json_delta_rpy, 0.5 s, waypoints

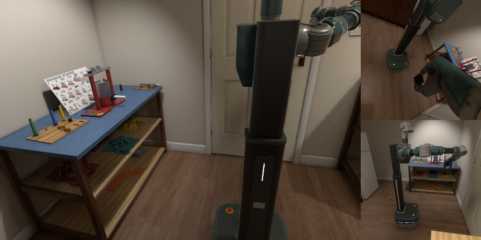R 523 -302 1116, -1 0 -100, -75 66 1, 12, tips 15 28 125, 15 66 125, 6 45 63, -11 43 56, -22 42 51. Base. Camera -872 146 1349, 88 21 -43, 20 -98 -7

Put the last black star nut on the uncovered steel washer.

{"arm": {"position": {"x": 0.1, "y": 0.2, "z": 0.3}, "grip": 0.00, "thumb": {"thumb_x": 1.8, "thumb_y": 19.1, "thumb_z": -5.3}, "index": {"index_x": 2.7, "index_y": -17.2, "index_z": -5.6}, "middle": {"middle_x": 0.0, "middle_y": 0.1, "middle_z": 0.0}, "ring": {"ring_x": -0.2, "ring_y": 0.3, "ring_z": -0.3}, "little": {"little_x": 0.8, "little_y": -0.9, "little_z": 0.6}}, "base": {"forward": 78.9, "left": 37.5, "turn_left": 10.9}}
